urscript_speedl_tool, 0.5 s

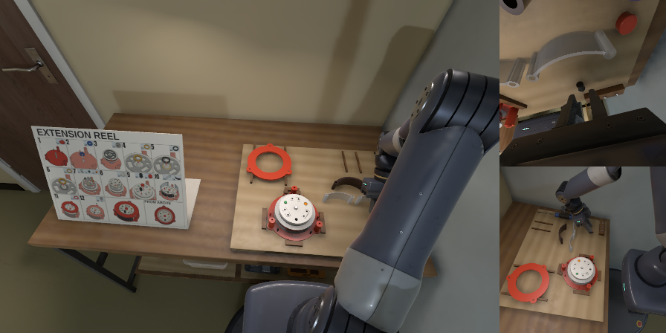R 379 651 321, -5 80 -59, 100 0 -8, 26. Base. Camera 1511, 0 78 62, 100 0 0

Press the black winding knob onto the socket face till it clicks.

speedl(in_tool([0.029, -0.001, 0.038, 0.00, 0.00, 0.00]), a=5)
rq_move(195)
set_base([0.000, 0.000, 0.000])
